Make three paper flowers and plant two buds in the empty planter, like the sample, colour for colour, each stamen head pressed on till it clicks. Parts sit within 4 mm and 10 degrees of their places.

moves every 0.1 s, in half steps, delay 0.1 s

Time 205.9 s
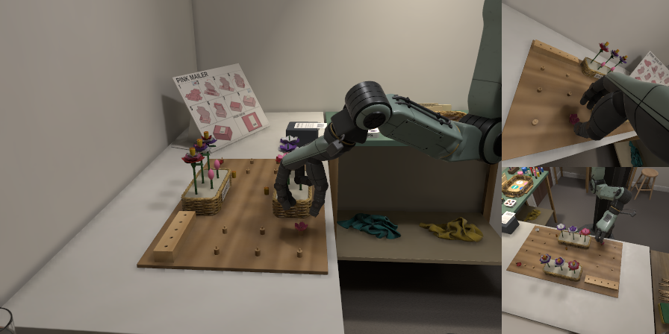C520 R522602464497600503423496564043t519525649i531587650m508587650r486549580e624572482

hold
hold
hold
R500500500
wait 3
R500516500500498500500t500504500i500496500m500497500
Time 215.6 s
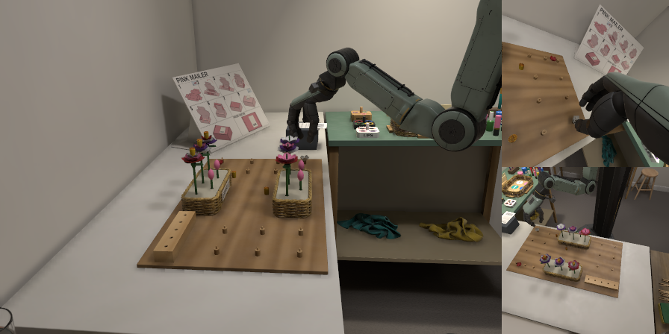C520 R538597578498600502442497582030t520532649i531581650m509581650r486549579e620570500

R501538509503506500500
hold
R499504498
hold
hold
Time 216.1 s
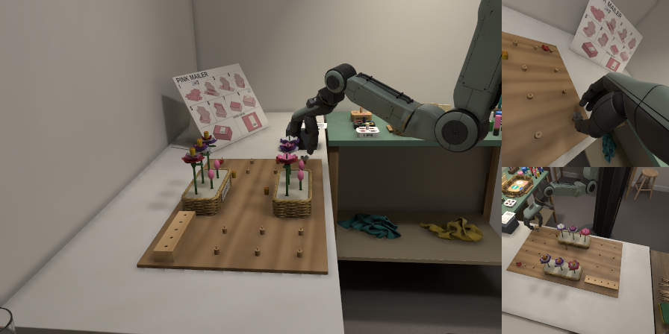C520 R538604580498600504446496584030t520532649i531581650m509581650r486549579e621571500

hold
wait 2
R500516500
R500532500
R502532499500498500500
R500524500
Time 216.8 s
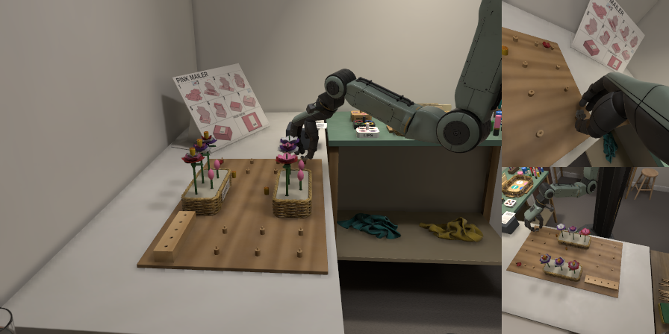C520 R538609580498600503445496584030t520532649i531581650m509581650r486549579e622571499

R500512500
hold
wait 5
R501500502t500504500i500497500m500495499
R500500503t500505500i500496500m500494499
Rt500505500i500496500m500494499
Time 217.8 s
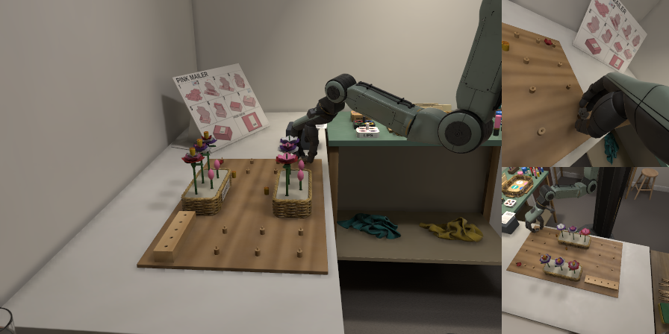C520 R538610580498600504445496583027t520533649i531579650m509579650r486549579e622571499

Rt500504500i500496500
Rt500502499i499500500m499500500
Ri500501500r500500498
Rt500503499i500499500m500498500r500500497
R500498500
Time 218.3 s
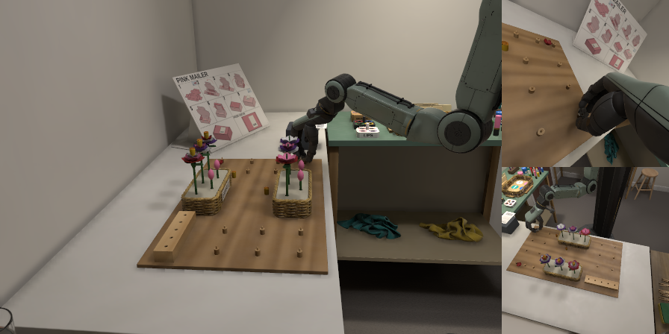C520 R538610581498600504445496583021t520536648i531578650m508576650r486549578e622571499

R500492500r500500498
R500484500
R499474498500498500500
R498460494500496500500
R496438481500490500500
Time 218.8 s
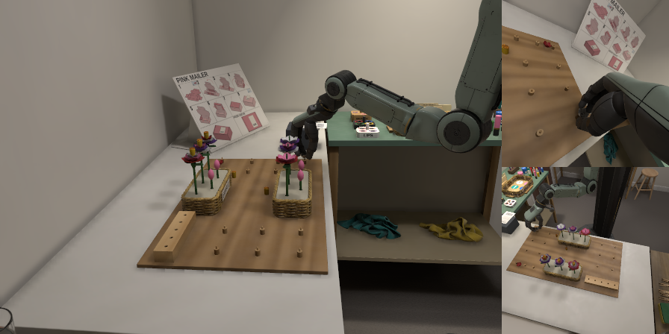C520 R538606580498600504444496583020t520537648i531576650m508575650r486549576e621571499

R492422464500486500500
R488420445499484498500
R484424428497484500500
R480434416497484500500
R480446409499484498500
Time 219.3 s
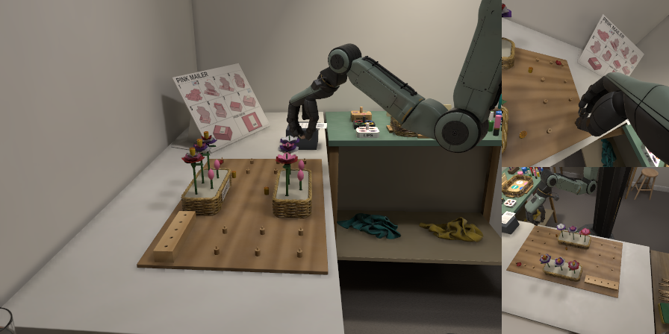C520 R535585566497600504434495575020t520537648i531576650m508575650r486549576e619571498

R478454403499482498500
R477460401497482500500
R477466401497484500500
R476470400497484500500
R476474397498482501500
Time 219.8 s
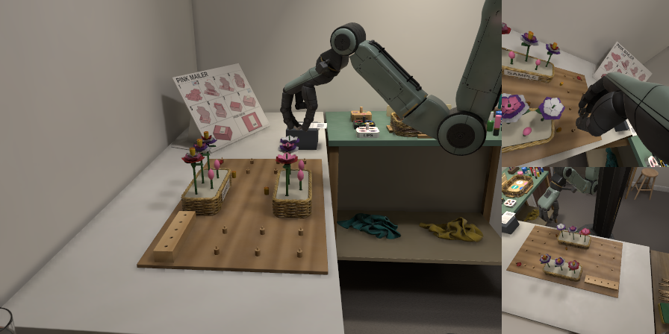C520 R529574540497600503423496564020t520537648i531576650m508575650r486549576e618571494

R475476395498482501500
R477482394497482500500
R475486395499484498500
R476492397499484498500
R478498406497484500500
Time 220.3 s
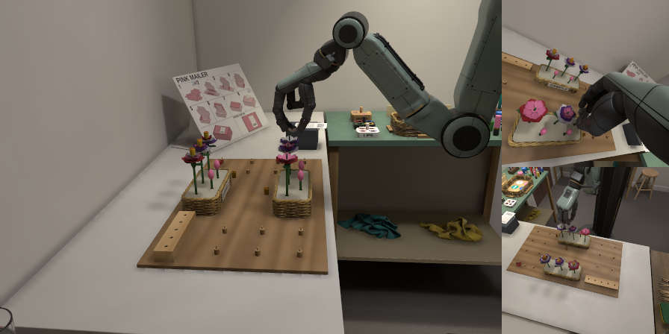C520 R522568511497600503414495551020t520537648i531576650m508575650r486549576e615570489

R484506428497488500500
R489510454498492501500
R494508477
hold
hold
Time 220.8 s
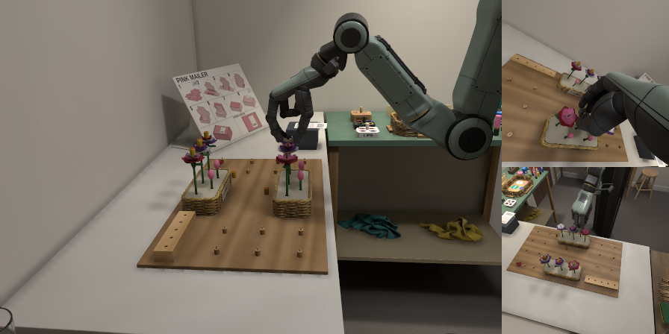C520 R519570497496600502410496544020t520537648i531576650m508575650r486549576e615570487

hold
hold
hold
hold
R495508486
R492518474
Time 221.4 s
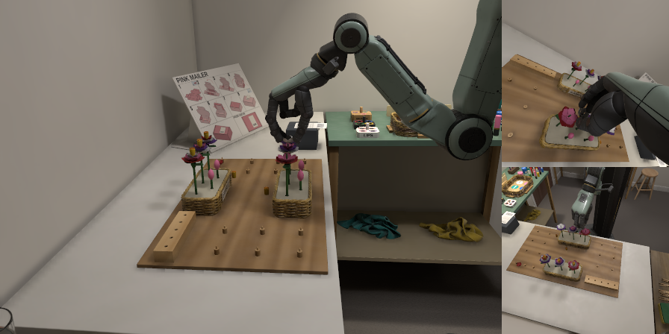C520 R518570496496600502410496544020t520537648i531576650m508575650r486549576e615570487

R492522479
R498524490
R500520497
R500516500
R500508500
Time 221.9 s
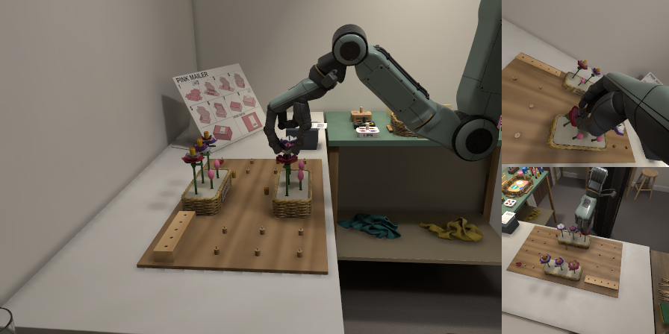C520 R517576493496600502410496544020t520537648i531576650m508575650r486549576e618571486

R500502500
R500502503
R499504506
hold
hold
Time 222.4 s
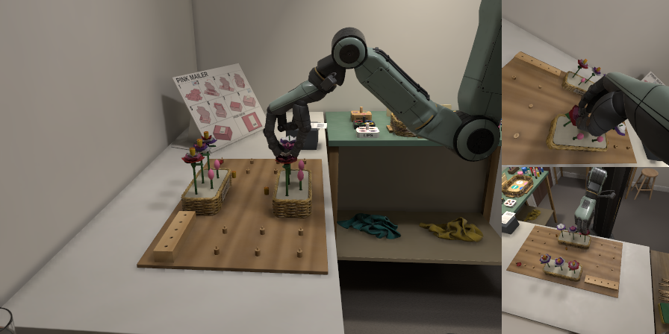C520 R517577494496600502410496544020t520537648i531576650m508575650r486549576e618571486

hold
hold
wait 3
Rt500501500
Rt501500500i500499500m500499500
Rt500499500i500501500m500501500
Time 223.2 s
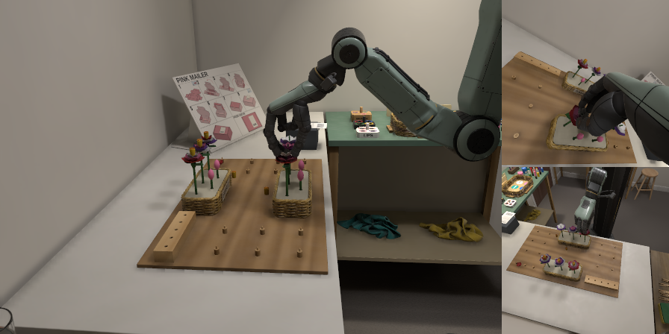C520 R517577494496600502410496544020t520536649i531576650m508575650r486549576e618571486

hold
Rt500499500i500502500m500502500
Rt500499500i500502500m500502500
Rt500498500i500503500m500502500
Ri500502500m500503500r500500502
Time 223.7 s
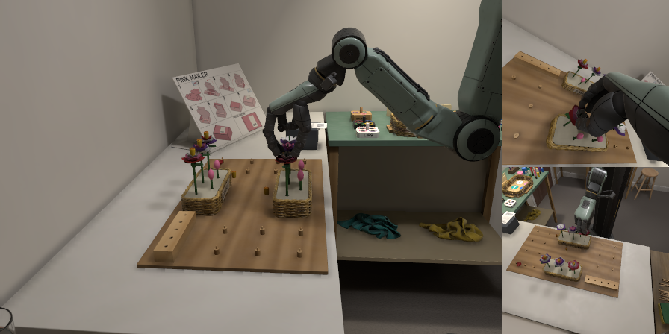C520 R517577494496600502410496544025t520534649i531579650m509578650r486549576e618571486

Rr500500503
Rt499499500
R500496500r500500502
R500488500
R500482500
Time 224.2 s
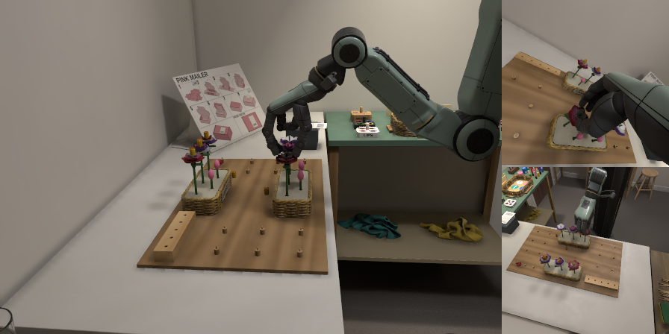C520 R517576494496600502410496544028t519533649i531580650m509580650r486549579e618571486

R500480500
R500484500
hold
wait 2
Rt500498500i499502500m500499499
Rt500489502i498513502m499490493
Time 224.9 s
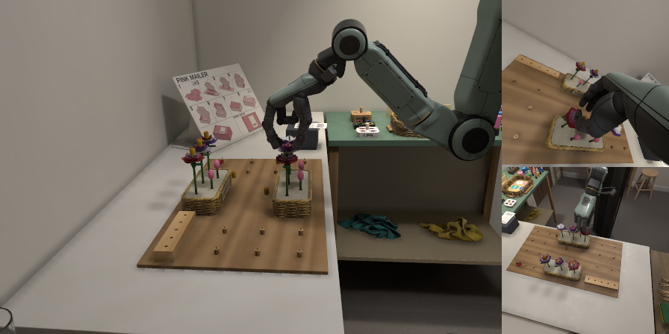C520 R517573494496600502410496544028t519533649i531580650m509580650r486549579e615571486

Rt500473503i495528503m498475472
Rt500464500i491538499m499474453
Rt500465497i492531496m500484452
Ri493518495m501497473
Rm501499489
